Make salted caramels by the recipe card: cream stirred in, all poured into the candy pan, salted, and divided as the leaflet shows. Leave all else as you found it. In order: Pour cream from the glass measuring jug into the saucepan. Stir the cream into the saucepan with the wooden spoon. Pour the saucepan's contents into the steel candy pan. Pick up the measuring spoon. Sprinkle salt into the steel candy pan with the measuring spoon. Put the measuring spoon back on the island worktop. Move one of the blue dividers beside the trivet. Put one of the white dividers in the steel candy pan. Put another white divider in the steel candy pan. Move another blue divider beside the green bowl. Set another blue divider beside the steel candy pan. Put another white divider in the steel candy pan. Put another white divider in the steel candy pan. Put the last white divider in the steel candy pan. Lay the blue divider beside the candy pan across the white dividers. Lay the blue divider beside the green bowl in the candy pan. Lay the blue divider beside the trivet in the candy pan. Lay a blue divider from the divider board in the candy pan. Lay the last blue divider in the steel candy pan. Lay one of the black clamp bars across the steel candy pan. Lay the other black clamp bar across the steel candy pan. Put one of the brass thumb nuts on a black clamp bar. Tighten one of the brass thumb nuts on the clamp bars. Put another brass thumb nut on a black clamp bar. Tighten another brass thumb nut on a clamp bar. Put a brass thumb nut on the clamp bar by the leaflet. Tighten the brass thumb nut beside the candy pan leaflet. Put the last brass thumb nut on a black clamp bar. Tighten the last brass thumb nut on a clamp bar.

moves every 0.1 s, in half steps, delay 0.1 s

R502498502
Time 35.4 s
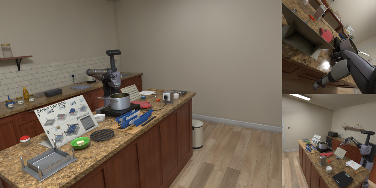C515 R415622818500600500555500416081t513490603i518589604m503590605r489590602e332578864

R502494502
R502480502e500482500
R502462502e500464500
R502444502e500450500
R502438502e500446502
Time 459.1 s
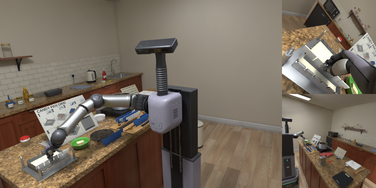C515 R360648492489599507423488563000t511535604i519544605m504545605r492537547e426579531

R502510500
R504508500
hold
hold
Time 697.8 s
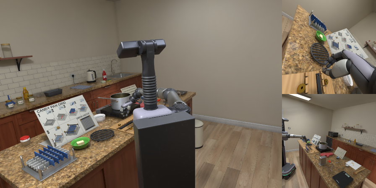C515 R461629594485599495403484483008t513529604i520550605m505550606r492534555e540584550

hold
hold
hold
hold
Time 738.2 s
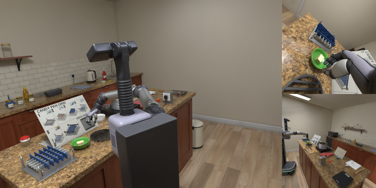C515 R408628562494600502413496451007t513529604i520549605m505549605r492534555e499574548

B520457435
B520457434
B519461439
B516467449
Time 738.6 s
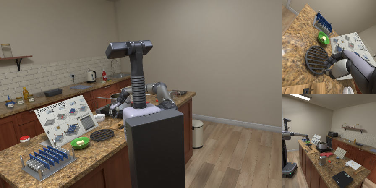C515 R445629593494600502405495469007t513529604i520549605m505549605r492534555e529574560

B512476462
B507487479
hold
hold
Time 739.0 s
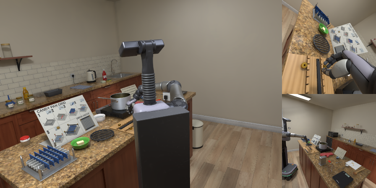C515 R470629607494600502402494480007t513529604i520549605m505549605r492534555e549574564

hold
hold
hold
hold
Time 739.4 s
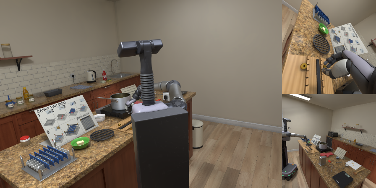C515 R469629606494600503402495480007t513529604i520549605m505549605r492534555e549574564

hold
hold
R533508516500522498500t500490500i500510500m500510500
R569520535498544498500t500489500i500512500m500511500
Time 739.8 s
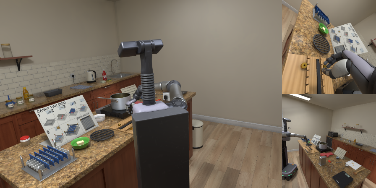C515 R469629606494600503402495480007t513529604i520549605m505549605r492534555e549574564

R595528550496560498500
R599528551496562498500
R597528553496562496500
R595528550498562496500t500499501
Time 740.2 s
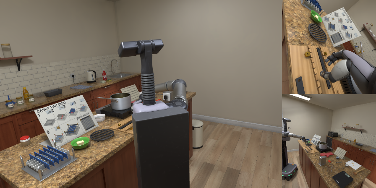C515 R483633614497600502401496511029t513519604i520561605m505560605r492534555e558572562

R591528550498560496500
R586526545498556498500
R561518531498540498500
R532508518500522498500
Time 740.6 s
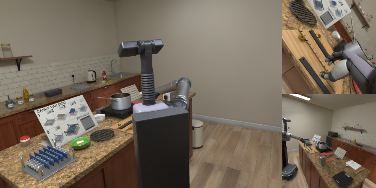C515 R500639623499600501412499547030t512518605i520561605m505560605r492534555e565569559

R510502505500508498500
hold
hold
hold
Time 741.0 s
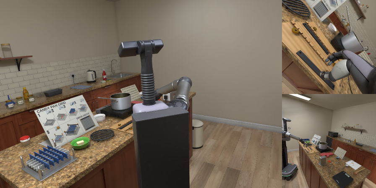C515 R505640626500600501417500556030t512518605i520561605m505560605r492534555e565568558

hold
R494524503
R489550509498498500500
R489568513
R489566513498498502500
R493554507500498502500
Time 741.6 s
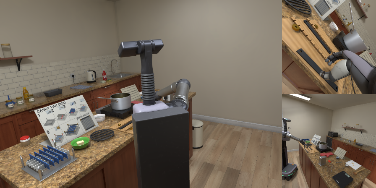C515 R504647627500600500417501555030t512518605i520561605m505560605r492534555e563573561

R496542502
R498534500
R498528498
R498518498
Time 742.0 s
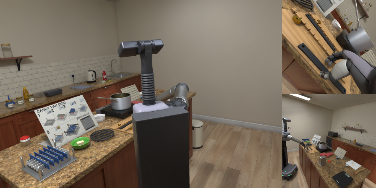C515 R503656629499600499416500554030t512518605i520561605m505560605r492534555e561580563

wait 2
Rm500501501
hold
Rt500505500i499496501m500497501
Rt500506500i499496500m500495500
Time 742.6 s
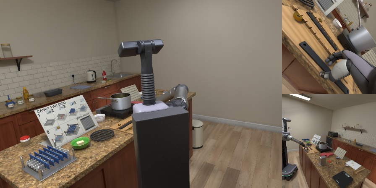C515 R503658629499600499416500554030t512518605i520561605m505560605r492534555e561581563

Rt500506500i500495500m500495500
Rt500505500i500494500m500494500
Rt500505500m500495500
R498502498t500506500i500494500m500495500
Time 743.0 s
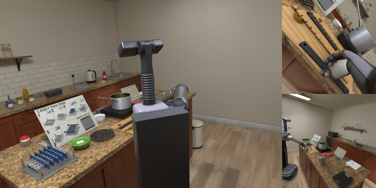C515 R503658629499600499416500554019t512523605i520555606m505555605r492534555e561581563

Rt500503500i500494500m500499500
Rt500505498i500497499m500498499
Rt501512496i499495498m500495497r500500499
Rt502519494i498493497m500492497r500500497
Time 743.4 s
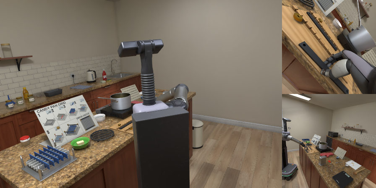C515 R503658629499600499416500554015t512524605i520551606m505552606r492534555e561581563

Rt502521493i498492497m499492497
Ri499492497m499492497
R496500500r500500498
R496488500r500500498e504498498
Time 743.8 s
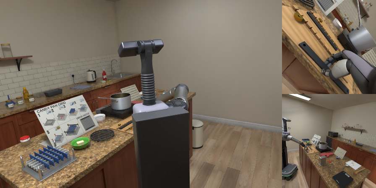C515 R503658628500600499416500554013t512526605i519551605m505551605r492534553e561581563

R496470500r500500498e508492497
R498442500e511472491
R498422498t502519494r500500498e509458489
R498408496e509454487
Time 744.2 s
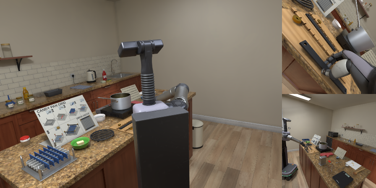C515 R503654629500600499416500554013t512526605i520551605m505552606r492534550e562579563

R498404496
R498398498i498491497m500491496r500501499
R498400498
R498428498
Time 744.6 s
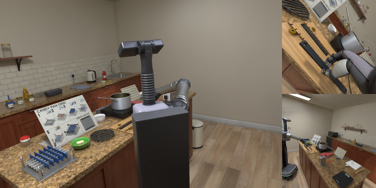C515 R503638629499600499416500554013t512526605i520551605m505552606r492534549e563571560

Rr500501499
R498490498
hold
hold
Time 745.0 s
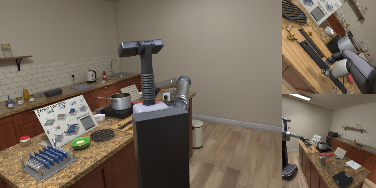C515 R503629629499600499416500554013t512526605i519551605m506552606r492535548e564567558

B500501500
B496506504
B490515511
B484526520
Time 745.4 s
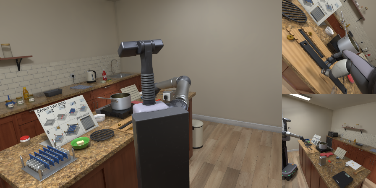C515 R502629628499600499416500554013t512526605i519551605m506552606r492535547e562567558

B478537527
R493494493 B472545532
B468550536
B467552539
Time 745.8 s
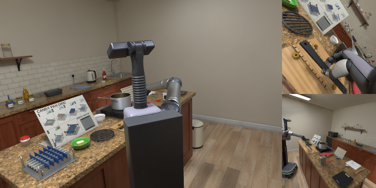C515 R477629615500600499412500547013t512526605i519551605m506552606r492535547e544566549

B466553539
B467551538
B470547535
B474541530
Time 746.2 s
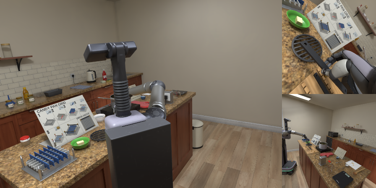C515 R443629590500600499407500537013t512526605i519551605m506552606r492535547e516567533

B480533524
B486523517
B493511509
B497506504
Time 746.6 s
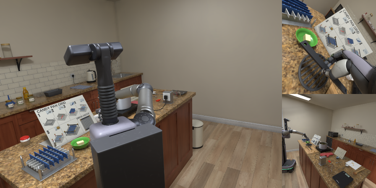C515 R421628571500600500405500530013t512526605i519551605m506552606r492535547e500567521

B497512507
B493524515
B489537523
B486547529
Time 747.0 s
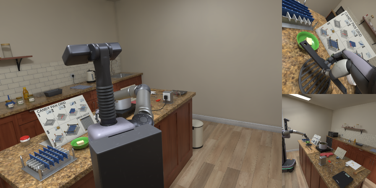C515 R415629568499600498404499527013t512526605i519551605m506552606r492535547e493567517

B483554533
B481558536
B481560538
Rt503518493i499491497r500501499 B481559538
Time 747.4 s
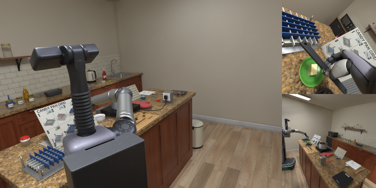C515 R384629543500600499402500518013t512526605i519551605m506552606r492535547e468566501

B482556536
B484550532
B487542526
B491531520
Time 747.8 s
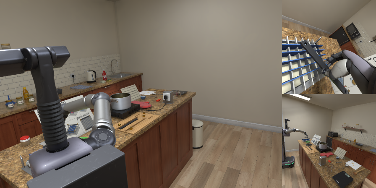C515 R354628513500600499400500507013t513526604i520551605m506552606r492536547e442567482

B495519512
hold
hold
hold
